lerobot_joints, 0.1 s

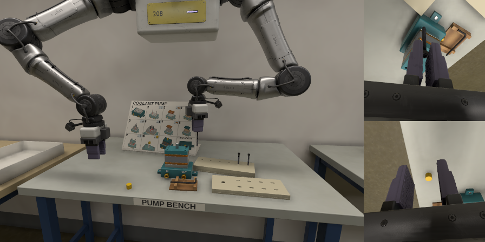R joints 46 53 -118 113 27 -53 -4, 220 -271 990, 0 0 -100, -100 -8 0, 34. L joints 10 31 -99 125 6 -93 29, 52 78 1049, 0 0 -100, 94 35 0, 9. Torso joints 708. Base. Camera 817 111 1240, -97 -13 -21, -13 99 -1
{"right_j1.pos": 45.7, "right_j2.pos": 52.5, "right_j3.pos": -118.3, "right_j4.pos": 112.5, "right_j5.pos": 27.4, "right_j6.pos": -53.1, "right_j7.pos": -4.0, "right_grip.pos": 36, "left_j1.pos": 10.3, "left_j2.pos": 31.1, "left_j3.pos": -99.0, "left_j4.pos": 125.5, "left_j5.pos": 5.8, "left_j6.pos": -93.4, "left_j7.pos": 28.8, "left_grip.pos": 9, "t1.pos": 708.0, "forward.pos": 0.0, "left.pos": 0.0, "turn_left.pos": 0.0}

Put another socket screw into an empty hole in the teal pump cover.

{"right_j1.pos": 45.7, "right_j2.pos": 52.5, "right_j3.pos": -118.3, "right_j4.pos": 112.5, "right_j5.pos": 27.4, "right_j6.pos": -53.0, "right_j7.pos": -4.0, "right_grip.pos": 36, "left_j1.pos": 8.5, "left_j2.pos": 25.8, "left_j3.pos": -93.6, "left_j4.pos": 125.6, "left_j5.pos": 7.2, "left_j6.pos": -99.3, "left_j7.pos": 34.7, "left_grip.pos": 0, "t1.pos": 708.0, "forward.pos": 0.0, "left.pos": 0.1, "turn_left.pos": 0.0}
